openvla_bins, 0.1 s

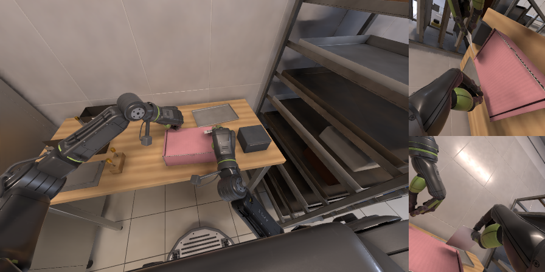R 38 -18 529, -11 -36 93, -4 -93 -36, 0, tips 15 41 124, 17 52 125, 7 45 63, -10 43 56, -22 41 51. L -129 -37 597, -12 28 95, -96 20 -18, 0, tips 15 -41 124, 21 -51 126, 4 -50 125, -13 -51 122, -27 -53 109. Base. Head -11 49. Camera 555, 0 -66 -75

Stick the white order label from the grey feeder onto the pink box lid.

111 127 130 128 130 130 0 128 128 128 128 128 128 128 128 128 128 128 128 128 128 128 128 128 128 128 128 128 1 128 128 128 128 128 128 128 128 128 128 128 128 128 128 128 128 128 128 128 128
